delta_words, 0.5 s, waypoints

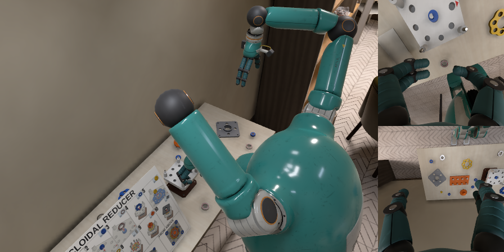R 227 692 1036, 0 100 0, -58 0 -82, 126, tips 0 -75 146, 12 74 147, -12 74 147. L 2 951 714, -2 100 0, 89 2 45, 40, tips 0 30 129, 12 -28 131, -12 -28 130. Base. Camera 1082, -2 69 73, 100 2 0

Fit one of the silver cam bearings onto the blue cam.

R right 0 L right 40 down 72 near 45 cw 17 tipright 2 close 1t500500500i500500500m500500500 B500500500
